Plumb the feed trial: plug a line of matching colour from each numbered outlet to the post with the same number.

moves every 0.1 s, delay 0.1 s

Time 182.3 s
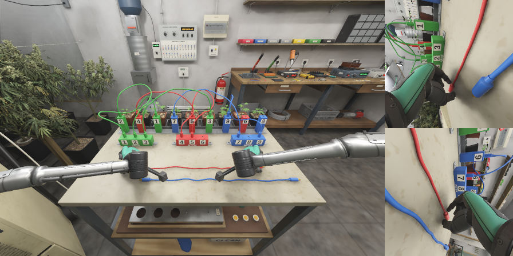C535 R568610336571570502497500600012t514528624i515567625m506543574r490540566l479539560e601529283 L431611334429571498503501400012t514472624i515434626m506457574r490460566l479461559e392551272 E500528

Rt501502500i501495499 Lt502497500i501504500
R500501500t501504500i501495500 L500501500t502495500i501506500
R499500500
Rt501504500i501495500 Lt501495500i501508499
Rt501504500i501494500 L499501499t501495500i501508499
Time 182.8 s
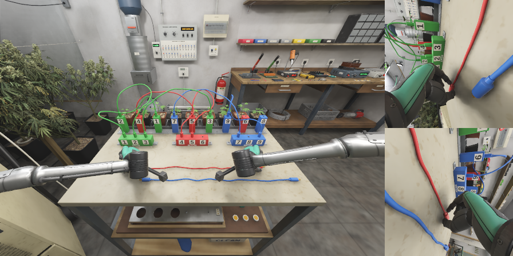C535 R568610336571570502497500600008t515531624i515564626m506543574r490540566l479539560e601529283 L431611334429571499503501400007t514469624i515437626m506457574r490460566l479461559e392551272 E500528

Rt500504500i501493500 Lt501495500i501508499
Rt500504500i501492499 Lt501495500i501508500
Rt500504500i501491499 Lt501494498i501508497r500500499
Rt500504499i501492498 Lt502483494i503518492m500500497r500500497l500499498
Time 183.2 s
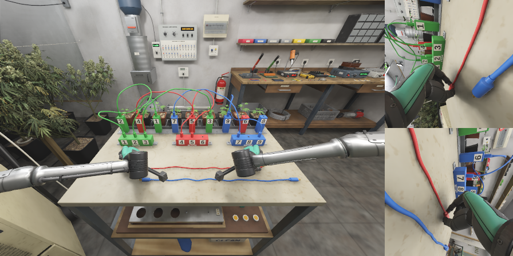C535 R567610336571570502497500600003t515534625i515561627m506543574r490540566l479539560e601529283 L431610333429571499503501400002t514466625i515441627m506457574r490460566l479461559e392551272 E500528

Rt501514495i503482493m500500498r500500497l500501498 Lt503474488i505527486
R500500499t503524490i505473488m500500497l501500497 L500500499t504473488i506529486m500500497r500500497l501500497
R500495499t504527488i506471486r500500497l501500497 L501496499m500500497r500500497l501499498
R499489499t503528488i506471486m500500497r500500497l501501497 L501489499m500500497r500500497l501499498
